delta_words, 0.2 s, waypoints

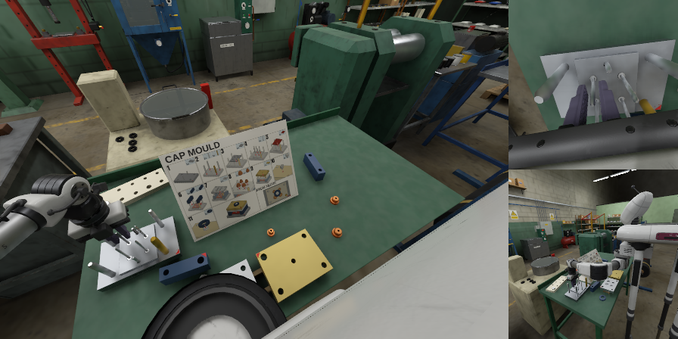R -389 521 219, -1 100 -1, 85 1 53, 18. Base. Head -26 47. Camera 606, 0 73 68, 100 0 0

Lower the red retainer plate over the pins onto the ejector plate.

R up 13 tipaway 0
